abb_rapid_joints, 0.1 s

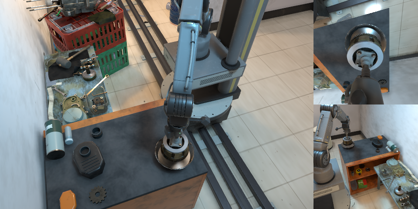R joints -53 41 6 86 -5 53 61, 354 459 210, 0 0 -100, 0 100 0, 0. Torso joints 136. Base. Camera 575 857 946, -22 -60 -77, -94 35 0
MoveAbsJ [-52.9,41.3,6.3,86.2,-5.1,52.9,60.7], vmax, fine, tool0;
g_MoveTo 0.0;
Set_torso [136.3];
Set_base [0.0,0.0,0.0];

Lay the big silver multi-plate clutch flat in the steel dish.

MoveAbsJ [-52.8,41.3,6.3,86.1,-5.1,52.8,60.7], vmax, fine, tool0;
Set_base [0.0,0.1,0.0];
